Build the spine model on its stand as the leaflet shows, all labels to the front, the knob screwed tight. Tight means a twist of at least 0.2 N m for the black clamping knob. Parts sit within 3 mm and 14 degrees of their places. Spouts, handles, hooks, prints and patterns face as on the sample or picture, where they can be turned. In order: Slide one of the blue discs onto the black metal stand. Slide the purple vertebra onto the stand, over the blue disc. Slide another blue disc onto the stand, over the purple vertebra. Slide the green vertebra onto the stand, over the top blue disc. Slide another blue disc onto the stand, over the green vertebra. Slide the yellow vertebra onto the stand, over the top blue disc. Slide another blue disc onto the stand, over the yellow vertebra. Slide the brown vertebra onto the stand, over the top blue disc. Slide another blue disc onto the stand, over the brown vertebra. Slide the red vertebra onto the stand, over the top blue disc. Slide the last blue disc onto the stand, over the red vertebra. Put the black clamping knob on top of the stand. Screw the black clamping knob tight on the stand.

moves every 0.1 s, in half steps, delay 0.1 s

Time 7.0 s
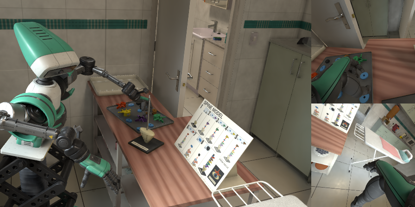C524 R463685472501600500600499501096t515488623i521606624m504606625r487607622l472604602e355621473 L503717678531594483452500412026t515482625i515425626m506457574r490460566l479461560e405658710

L511536527500494497500
L503520510
hold
hold
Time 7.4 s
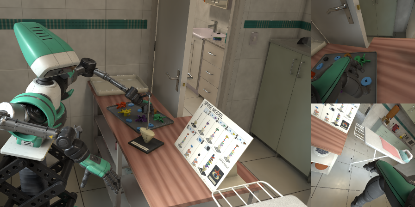C524 R463685472501600500600499501096t515488623i521606624m504606625r487607622l472604602e355621473 L507725686534593484457500410026t515482625i515425626m506457574r490460566l479461560e406660710

hold
L501512504
L501528507500498500500
L500540510
L501542507499498498500
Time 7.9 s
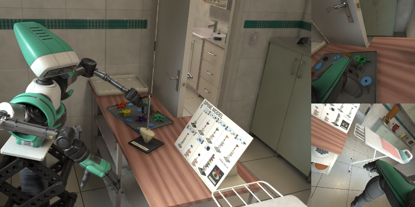C524 R462685472501600500600499501096t515488623i521606624m504606625r487607622l472604602e355621473 L507728687534593485458500409026t515482625i515425626m506457574r490460566l479461560e407661710

L499538506
L500528503
L498514501
L500504500
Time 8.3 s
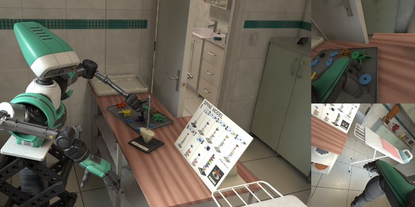C524 R463685472501600500600499501096t515488623i521606624m504606625r487607622l472604602e355621473 L507735688534593484459500409026t515482625i515425626m506457574r490460566l479461560e408663709

hold
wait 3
L498498501
hold
hold
